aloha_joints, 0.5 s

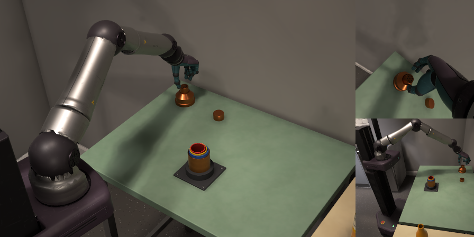R joints -29 68 -7 54 -2 22 15, 730 311 93, -1 0 -100, 97 25 -1, 47, tips 15 16 125, 24 78 126, 7 78 125, -10 40 66, -22 39 60. Torso joints 739. Base. Camera -317 -951 1183, 49 62 -61, 75 -66 -7
[-0.500, 1.190, -0.130, 0.935, -0.042, 0.391, 0.268, 0.49, 0.015, 0.016, 0.125, 0.024, 0.078, 0.126, 0.007, 0.078, 0.125, -0.010, 0.040, 0.066, -0.022, 0.039, 0.060, 0.739, 0.000, 0.000, 0.000]

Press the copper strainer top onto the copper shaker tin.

[-0.500, 1.247, -0.134, 0.914, -0.041, 0.354, 0.277, 0.46, 0.015, 0.018, 0.125, 0.024, 0.077, 0.125, 0.006, 0.077, 0.125, -0.010, 0.040, 0.067, -0.021, 0.039, 0.060, 0.739, 0.000, 0.000, 0.000]
